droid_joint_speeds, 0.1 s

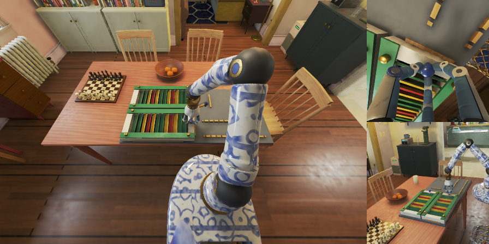R joints 7 36 26 115 -27 35 -139, 467 100 86, 0 0 -100, -100 7 0, 24, tips 0 -19 147, 17 10 146, -17 10 146. Torso joints 523. Base. Head 0 57. Camera 10 151 783, 54 0 -84, 0 -100 0

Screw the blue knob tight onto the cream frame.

[-0.09, -0.02, -0.11, -0.01, 0.12, -0.02, 0.38, 0.94, 0.000, 0.000, 0.000, 0.000, 0.000, 0.000, 0.000, 0.000, 0.000, 0.000, 0.000, 0.000, 0.00, 0.00, 0.00]
